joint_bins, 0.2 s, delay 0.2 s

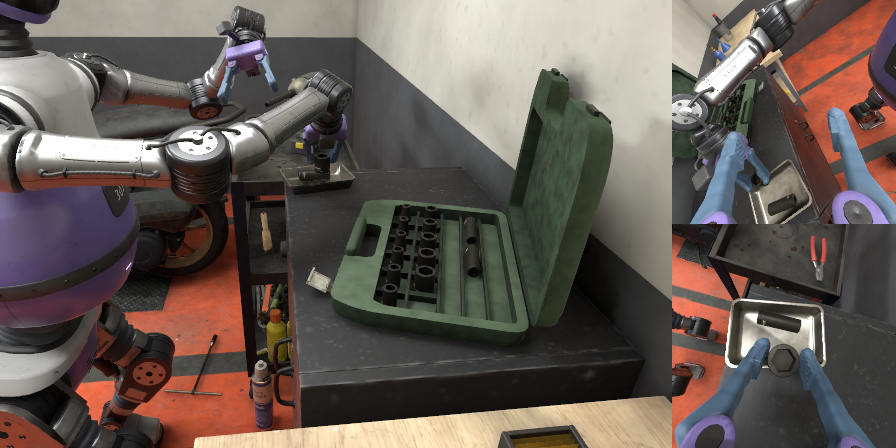R joints 84 1 -69 51 -84 76 -44, 605 90 92, -1 57 -82, 100 1 0, 35. L joints 65 38 -33 109 108 -82 139, 444 95 242, 1 -84 -55, -95 16 -26, 100. Torso joints 200. Camera 499 -980 485, 12 88 -47, 99 -12 2

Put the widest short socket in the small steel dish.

127 126 127 128 127 126 129 69 128 128 128 128 128 128 128 255 128
